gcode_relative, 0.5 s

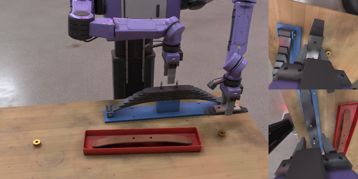R 373 58 182, -1 0 -100, 100 -5 -1, 54. L 483 276 70, 0 0 -100, 100 -6 0, 40. Base. Camera 1517 -308 894, -82 16 -55, 19 98 0

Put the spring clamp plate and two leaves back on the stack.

T1 G91 G1 X19.0 Y-97.4 Z-6.2 A0.2 B0.0 C8.3 S53.8
T2 G91 G1 X-34.7 Y-66.5 Z71.6 A0.0 B0.0 C0.0 S29.5
